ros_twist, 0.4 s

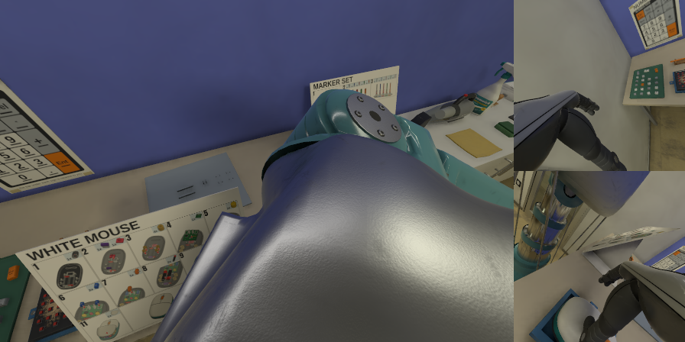R 46 -373 880, 9 8 -99, 71 70 12, 80, tips 16 9 111, 21 102 126, 4 106 125. L 400 459 1250, 0 0 -100, -100 0 0, 96, tips 15 12 123, 21 -106 124, 4 -106 125. Base. Head -69 51. Camera 64 -71 1464, 23 -59 -78, -93 -36 0

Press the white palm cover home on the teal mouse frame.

right_twist: {linear: {x: 0.011, y: 0.020, z: -0.036}, angular: {x: -0.02, y: 0.03, z: 0.00}}
right_gripper: {position: 0.080}
right_thumb: {thumb_x: 0.000, thumb_y: 0.000, thumb_z: 0.000}
right_index: {index_x: 0.000, index_y: 0.000, index_z: 0.000}
right_middle: {middle_x: 0.000, middle_y: 0.000, middle_z: 0.000}
left_twist: {linear: {x: 0.000, y: 0.000, z: 0.000}, angular: {x: 0.00, y: 0.00, z: 0.00}}
left_gripper: {position: 0.096}
left_thumb: {thumb_x: 0.000, thumb_y: 0.000, thumb_z: 0.000}
left_index: {index_x: 0.000, index_y: 0.000, index_z: 0.000}
left_middle: {middle_x: 0.000, middle_y: 0.000, middle_z: 0.000}
cmd_vel: {linear: {x: 0.000, y: 0.000}, angular: {z: 0.000}}
head: {pan: 0.00, tilt: 0.00}
